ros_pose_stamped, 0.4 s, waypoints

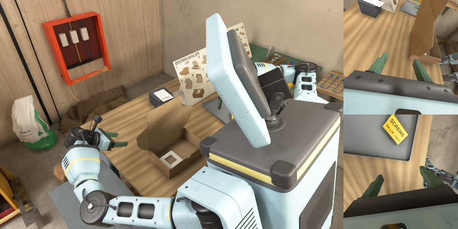R 404 -373 968, 1 2 -100, -99 -16 -1, 99. L 593 192 1014, -4 -82 -57, -100 3 4, 70. Base. Camera -104 518 1760, 57 -52 -64, -69 -73 -1
right_pose: {position: {x: 0.4044, y: -0.3726, z: 0.9679}, orientation: {x: -0.762, y: 0.648, z: 0.002, w: 0.008}}
right_gripper: {position: 0.0988}
left_pose: {position: {x: 0.5934, y: 0.1924, z: 1.0138}, orientation: {x: 0.623, y: -0.629, z: 0.312, w: 0.344}}
left_gripper: {position: 0.0699}
base: {forward: 0.0000, left: 0.0000, turn_left: 0.000}

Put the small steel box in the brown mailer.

right_pose: {position: {x: 0.4075, y: -0.4857, z: 0.9579}, orientation: {x: -0.579, y: 0.815, z: -0.001, w: 0.007}}
left_pose: {position: {x: 0.5939, y: 0.1925, z: 1.0136}, orientation: {x: 0.622, y: -0.631, z: 0.313, w: 0.342}}
base: {forward: 0.0001, left: 0.0001, turn_left: 0.001}
